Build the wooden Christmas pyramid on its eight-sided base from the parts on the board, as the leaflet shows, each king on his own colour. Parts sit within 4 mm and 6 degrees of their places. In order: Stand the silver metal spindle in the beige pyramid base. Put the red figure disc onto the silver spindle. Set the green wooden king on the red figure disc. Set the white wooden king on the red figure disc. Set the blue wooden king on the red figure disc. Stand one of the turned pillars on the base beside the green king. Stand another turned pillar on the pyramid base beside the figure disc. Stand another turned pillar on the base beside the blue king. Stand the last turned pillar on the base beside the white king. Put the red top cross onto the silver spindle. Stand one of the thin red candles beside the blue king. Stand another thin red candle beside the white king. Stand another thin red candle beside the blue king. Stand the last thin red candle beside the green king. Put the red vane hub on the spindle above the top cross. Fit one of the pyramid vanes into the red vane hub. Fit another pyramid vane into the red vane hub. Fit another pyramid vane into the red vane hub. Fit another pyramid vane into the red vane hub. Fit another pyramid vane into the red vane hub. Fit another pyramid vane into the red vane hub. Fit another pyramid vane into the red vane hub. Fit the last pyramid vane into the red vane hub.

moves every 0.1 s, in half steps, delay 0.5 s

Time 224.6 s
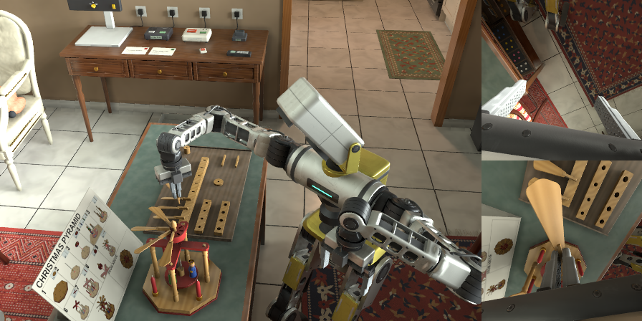C537 R440768553501600499592499540005e473731618 L559741442500600500568500427110e621714418

R498486435500528502500
R498520468498516500500
R498522490
R500508498
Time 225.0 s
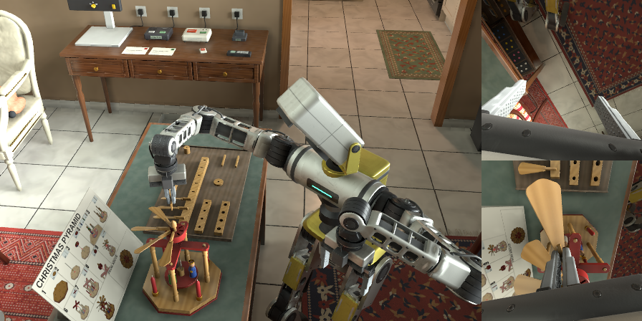C537 R439754531501600499600499506005e462720600 L559741442500600500568500427110e621714418

R502502500500500500500
hold
R502500500
R516502498
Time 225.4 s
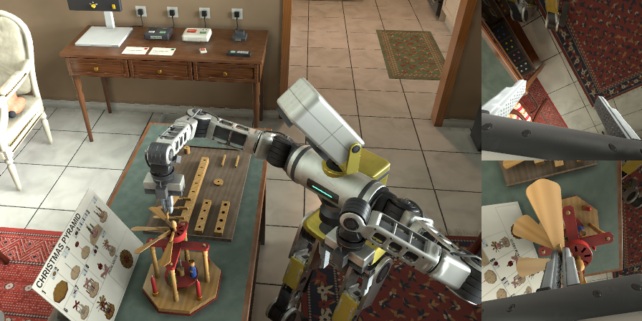C537 R439753519500600500599500486005e459715586 L559741442500600500568500427110e621714418

R530506494
R530514494
R522520496
R510520499
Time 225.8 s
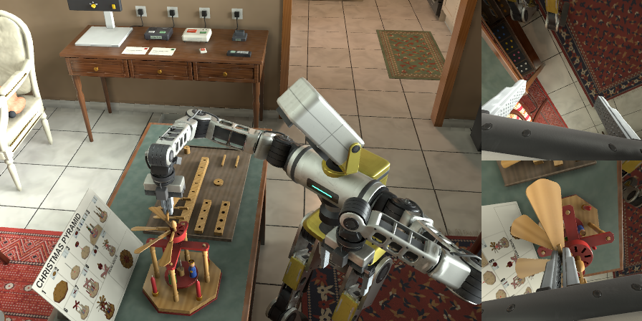C537 R439753518500600500599500486005e459716586 L559741442500600500568500427110e621714418

R502516500
R500514500
R500512500
hold
